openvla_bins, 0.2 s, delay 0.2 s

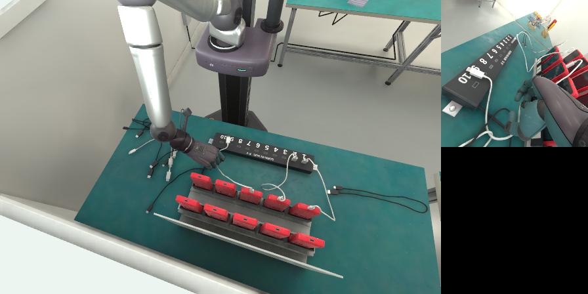R -31 51 771, 15 45 88, 94 20 -26, 12, tips 17 28 107, 17 65 108, 7 44 74, -10 40 66, -22 39 59. Base. Camera 754, -6 -45 -89

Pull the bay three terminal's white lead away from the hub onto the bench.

128 128 128 128 128 128 26 128 128 128 128 129 128 128 128 128 128 128 129 128 128 128 128 128 128
